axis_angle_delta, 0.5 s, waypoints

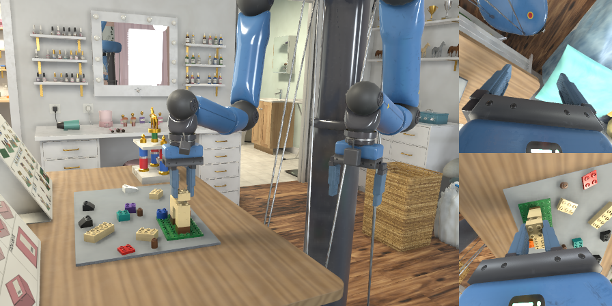R 445 -152 124, 0 0 -100, 87 -48 -1, 30. L 251 219 155, 0 0 -100, 0 100 0, 94. Base. Camera 1091 535 424, -75 -62 -20, -64 77 3

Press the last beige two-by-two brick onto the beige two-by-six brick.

right position: 0.0 0.0 -0.5; rotation: -0.55 -0.25 -0.79 0.5; gripper: 0.0
left position: -0.1 0.0 0.0
base: 0.0 0.0 0.0
